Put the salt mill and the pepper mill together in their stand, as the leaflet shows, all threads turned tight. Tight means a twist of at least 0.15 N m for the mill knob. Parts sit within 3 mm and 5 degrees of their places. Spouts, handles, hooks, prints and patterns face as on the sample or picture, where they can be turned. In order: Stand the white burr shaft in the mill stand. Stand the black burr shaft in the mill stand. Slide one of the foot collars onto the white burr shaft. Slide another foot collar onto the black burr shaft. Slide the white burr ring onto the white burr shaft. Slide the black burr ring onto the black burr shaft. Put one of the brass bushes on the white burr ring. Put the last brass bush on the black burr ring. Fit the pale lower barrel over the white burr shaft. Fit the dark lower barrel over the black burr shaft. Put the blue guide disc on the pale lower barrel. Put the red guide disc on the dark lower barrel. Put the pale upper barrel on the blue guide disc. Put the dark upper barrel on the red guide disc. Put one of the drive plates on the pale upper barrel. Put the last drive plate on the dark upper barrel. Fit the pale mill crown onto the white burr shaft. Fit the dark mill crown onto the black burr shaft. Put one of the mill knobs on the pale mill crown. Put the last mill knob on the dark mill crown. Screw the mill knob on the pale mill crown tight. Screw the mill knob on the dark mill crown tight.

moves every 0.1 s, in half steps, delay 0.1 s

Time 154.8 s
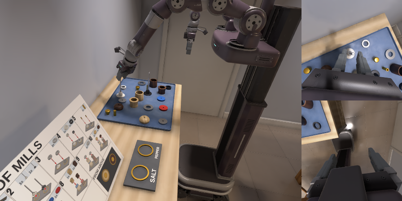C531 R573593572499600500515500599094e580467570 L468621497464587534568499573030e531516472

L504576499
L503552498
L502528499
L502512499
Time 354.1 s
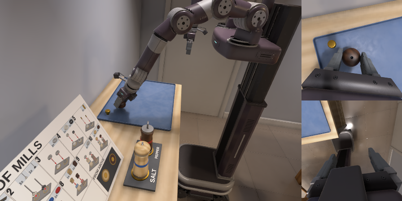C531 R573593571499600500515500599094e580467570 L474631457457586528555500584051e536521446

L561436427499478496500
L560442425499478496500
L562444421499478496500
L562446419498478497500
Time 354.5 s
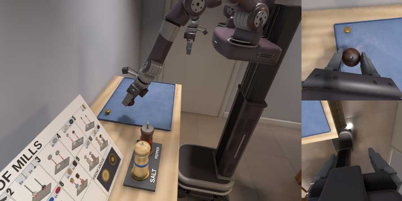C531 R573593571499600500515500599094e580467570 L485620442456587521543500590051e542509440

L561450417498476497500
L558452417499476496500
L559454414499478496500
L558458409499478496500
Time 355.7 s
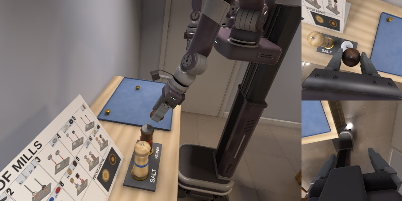C531 R573593571499600500515500599094e580467570 L514601390456590504508500600051e564489413

hold
hold
L485498496
L469500490
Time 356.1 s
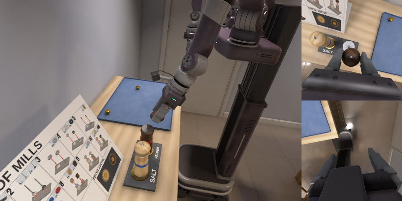C531 R573593571499600500515500599094e580467570 L514601390456590503508500600051e564489413

L464502491
L471504494
L483506497
L494508499
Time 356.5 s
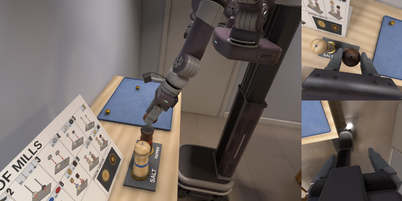C531 R572593571499600500515500599094e580467570 L506602388456590504508500600051e559493413

L498512501
L498516501
L501514502
L501508502
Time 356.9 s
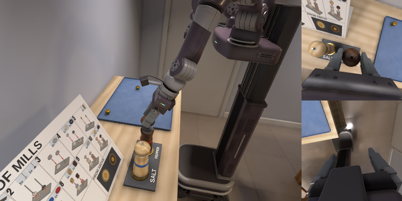C531 R573593571499600500515500599094e580467570 L505606388456590504508500600051e558496412

L501502502
hold
hold
hold
hold
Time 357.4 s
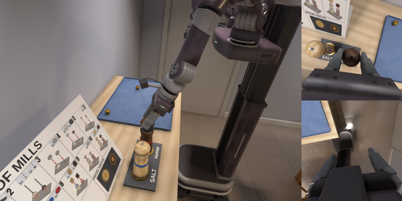C531 R573593571499600500515500599094e580467570 L505607388456590503508500600051e558497412

L504502502501500504500
L507508503501500509500
L506514501501500512500
L504514499499498508500
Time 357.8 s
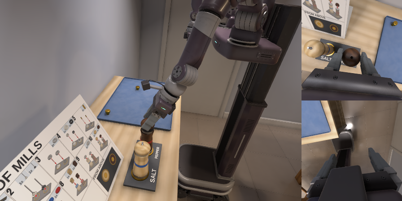C531 R573593571499600500515500599094e580467570 L505608388452588504508500600051e559498412

L506512501499498506500
L504508502
L502504503
hold
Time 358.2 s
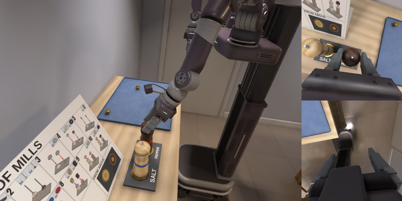C531 R573593571499600500515500599094e580467570 L506611387449586503507500600051e560502411

hold
L504498502500500500510
hold
hold
L501496502
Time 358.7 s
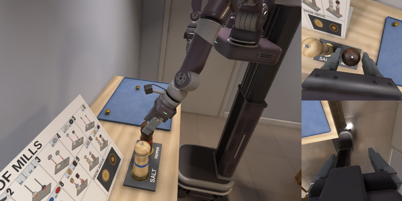C531 R573593571499600500515500599094e580467570 L506612387449586503507500600061e560502411

L503494500
L511484502
L521470502
L539450506
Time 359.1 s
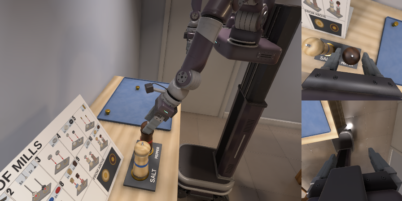C531 R572593571499600500515500599094e580467570 L508609387449586503507500600061e562499411

L553436512
L546446526502502499500
L533466543
L504498561
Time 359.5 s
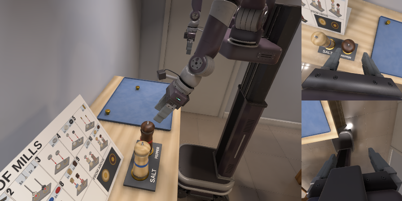C531 R573593571499600500515500599094e580467570 L517598392449586504507500600061e568487415

L476524573
L456540576
L445546574
L439546573
